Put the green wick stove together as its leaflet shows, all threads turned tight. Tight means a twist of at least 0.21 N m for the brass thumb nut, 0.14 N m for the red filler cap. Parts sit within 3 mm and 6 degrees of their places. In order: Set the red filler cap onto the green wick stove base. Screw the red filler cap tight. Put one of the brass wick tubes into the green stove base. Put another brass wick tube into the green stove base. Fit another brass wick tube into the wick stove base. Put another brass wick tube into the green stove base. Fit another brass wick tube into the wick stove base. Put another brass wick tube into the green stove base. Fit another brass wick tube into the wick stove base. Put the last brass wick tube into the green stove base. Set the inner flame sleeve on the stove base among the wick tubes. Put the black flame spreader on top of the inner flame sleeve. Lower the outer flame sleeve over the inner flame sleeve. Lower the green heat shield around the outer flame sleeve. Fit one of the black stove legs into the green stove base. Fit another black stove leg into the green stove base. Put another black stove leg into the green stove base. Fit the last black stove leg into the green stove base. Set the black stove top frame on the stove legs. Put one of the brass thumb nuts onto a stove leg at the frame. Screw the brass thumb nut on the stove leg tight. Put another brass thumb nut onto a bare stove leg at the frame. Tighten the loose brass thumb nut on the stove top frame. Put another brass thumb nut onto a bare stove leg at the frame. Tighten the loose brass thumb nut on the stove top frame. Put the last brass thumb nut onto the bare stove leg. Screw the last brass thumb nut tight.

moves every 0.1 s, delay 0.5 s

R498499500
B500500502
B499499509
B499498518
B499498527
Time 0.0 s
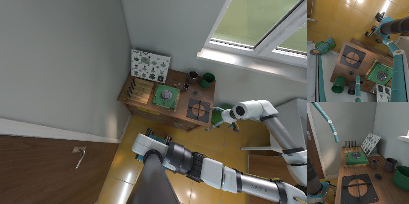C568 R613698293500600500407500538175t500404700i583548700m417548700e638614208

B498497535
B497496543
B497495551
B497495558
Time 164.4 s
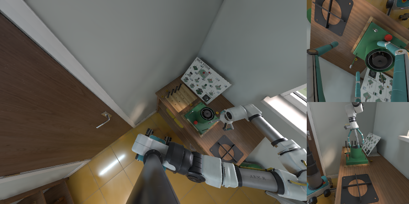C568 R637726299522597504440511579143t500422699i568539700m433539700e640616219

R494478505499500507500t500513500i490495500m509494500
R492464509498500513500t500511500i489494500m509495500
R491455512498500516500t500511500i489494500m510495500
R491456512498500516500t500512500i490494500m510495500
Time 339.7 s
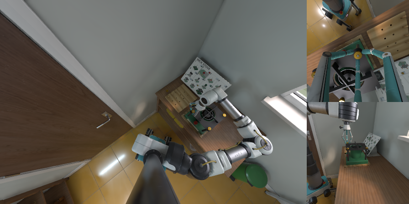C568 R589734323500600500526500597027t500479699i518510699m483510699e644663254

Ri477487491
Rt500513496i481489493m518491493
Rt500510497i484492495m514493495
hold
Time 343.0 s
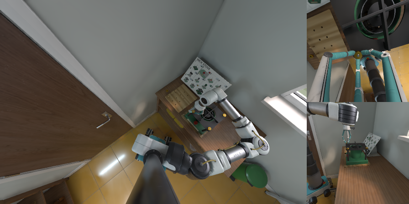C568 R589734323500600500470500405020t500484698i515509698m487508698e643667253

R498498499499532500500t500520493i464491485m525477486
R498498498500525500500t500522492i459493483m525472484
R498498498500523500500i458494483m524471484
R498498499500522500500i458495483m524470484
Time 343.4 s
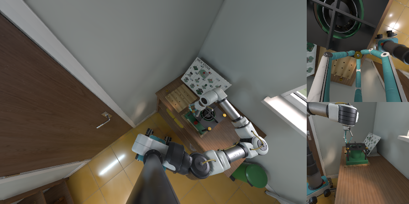C568 R589734323500600500408500461020t500484698i516506698m489511698e643669253

R498498499500522500500i458496483m524470484
R498498499500522500500i458497483m524469484
R498498499500522500500t501523492i457498483m524468484
R498498499500522500500t501523492i457499483m523467484
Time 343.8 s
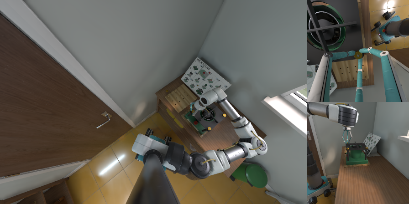C568 R589734323500600500400500508020t500485697i518502698m492514698e643670253

R498498500500516500500
Rt501522492i457500483m523466483
Rt501522491i456501482m523465482
hold
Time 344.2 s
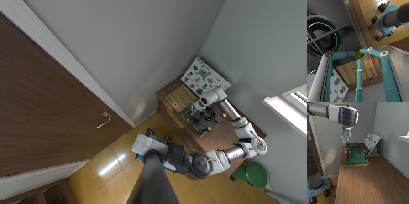C568 R589734323500600500404500528020t500484697i517503698m491513698e643670253

Rt501522492i456502482m523464482
hold
R498498500500503500500t501522492i456502482m523463482
R498498501500507500500
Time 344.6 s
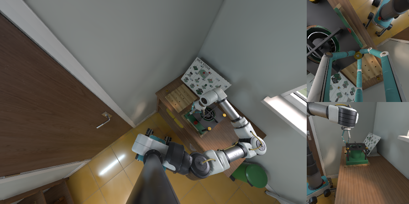C568 R589734323500600500411500546020t500484697i516503698m490513698e643671253

R499498501500511500500
R499498501500513500500
R499498501500512500500
Rt501522492m524463481
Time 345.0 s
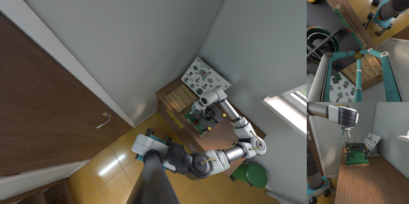C568 R589734323500600500411500546019t500484697i515505698m488511698e643671254

hold
hold
Rt501522492i458502483m524462481
hold
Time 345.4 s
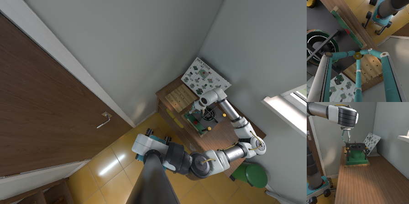C568 R589734323499600500415500553019t500484697i515505698m487511699e643671254

Rt501517494i469496487m523474486
Rt500506498i489500497m507490497
Rt500499500i500501500m499500500
Rt500499500i500502500m498500500
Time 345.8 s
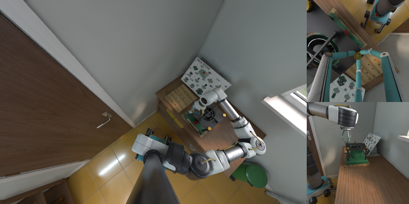C568 R589734323499600500419500558019t500484697i515505698m487511699e643671254

Rt500499500i500502500m497500500
Rt500498500i500503500m497500500
Rt500497500i501503500m497501500
Ri501503500
Rt500500499
Rt500499500i502502500m497501500
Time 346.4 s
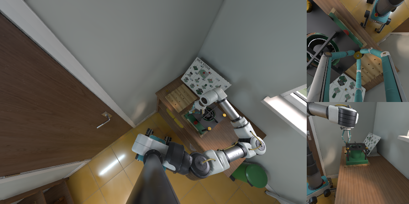C568 R589734323499600500419500559025t500481698i518505698m485512699e643671254

R498498499t500498501i502503500m497500500
R498489499t500497502i502503501m497500501
R497479501500498499500t500495502i503504501m496500501e502489502
R490470512500492499500
R482468525500486500500
R474475538500480500500
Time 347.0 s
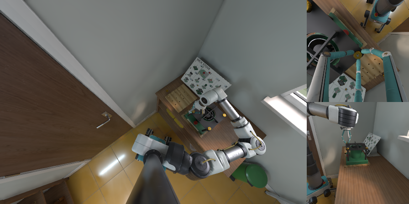C568 R589734323499600500419500559032t500478698i520509699m481513699e643671253

R469485546500477500500
R466493549500476500500
R465498551500475500500
R464501551501475500500
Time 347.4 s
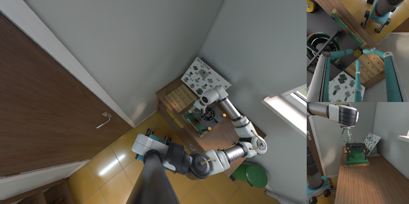C568 R588729324500600500418500557040t500473700i523513699m477513700e642669256

R464504551501475499500
R465506551501475499500
R465508551501475500500
R465511551501475500500
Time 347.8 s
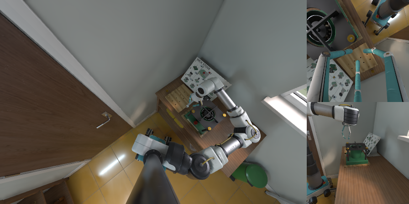C568 R580723337500600499407500537041t500473700i524513700m477513700e636667271

R465513551501475500500
R465517550501474500500
R466521549501474500500
R467527549501475500500
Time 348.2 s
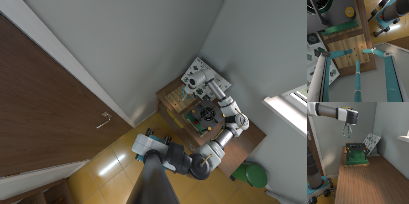C568 R569724353500600499400500510041t500473700i524513700m477513700e626667288

R468532547501475500500
R469540545502475500500
R471547541502476500500
R475554535502477500500
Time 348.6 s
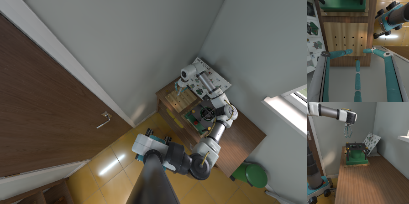C568 R558728369500600499402500482041t500473700i524513700m477513700e613667301

R480560529501479499500
R485563521501482500500
R489561514501485500500
R494551507502488500500
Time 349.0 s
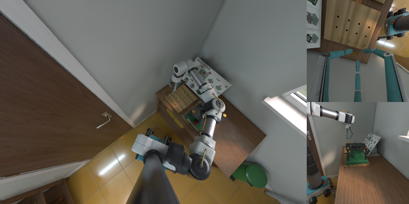C568 R548738385500600499411499455041t500473700i524513700m477513700e597669311

R496538503502492500500
R498522501
hold
R500503499
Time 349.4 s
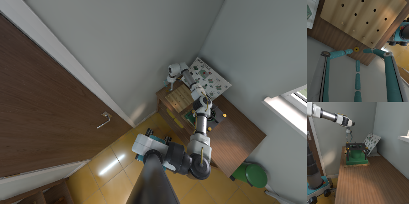C568 R541759396500600499425499433041t500473700i524513700m477513700e579677316

hold
R499499499500500499500
hold
hold
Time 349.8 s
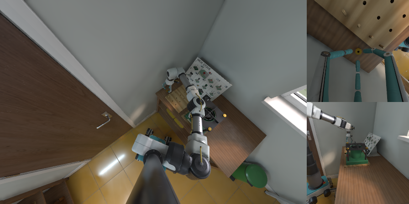C568 R540771397499600500431499427041t500473700i524513700m477513700e575681316

hold
R498507498
R498516497
R498522497
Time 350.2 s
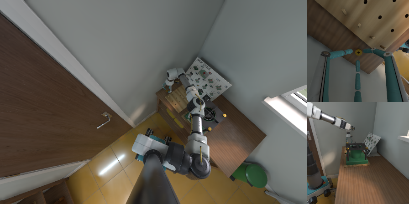C568 R541772397500600500432500427041t500473700i524513700m477513700e575681316

R498522498t500504500i497499500m503498500
R498515499t500509500i493496500m508496500
R498508499t500512500i490494500m510494500
Rt500505498i495497498m506497498
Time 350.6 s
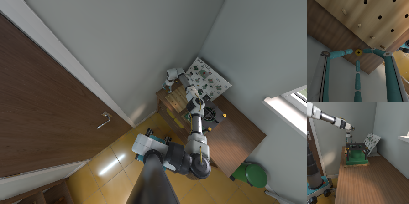C568 R541772397500600500432500427041t500473700i524513700m477513700e575681316

Rt500507497i490494496m510494496
Rt500511496i485491494m515492494
R499497499
R499488499500498500500t500511497
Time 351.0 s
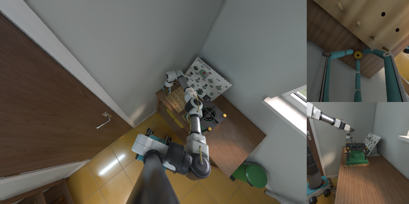C568 R540780397500600500432500427033t500478700i520512700m480511700e572684316

R500475499500495500500
R502458498500487500500t500510497i485491495
R505443497500478500500
R509434493500469500500
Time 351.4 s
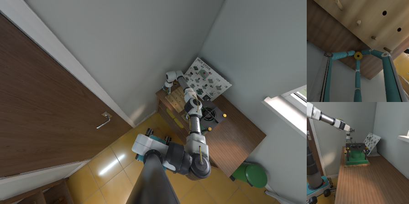C568 R540780397500600500432500427021t500484698i516509699m486508699e572685316

R515429490500463500500
R523431486500458500500
R530433483499454500500
R538439479499449500500
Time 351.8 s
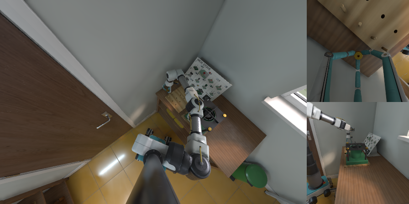C568 R541774397500600500435500424021t500484698i516510699m486508699e575682316

R543444476499446500500
R549451473499442500500
R553457471499440500500i486490495m514494495
R557464469499437500500
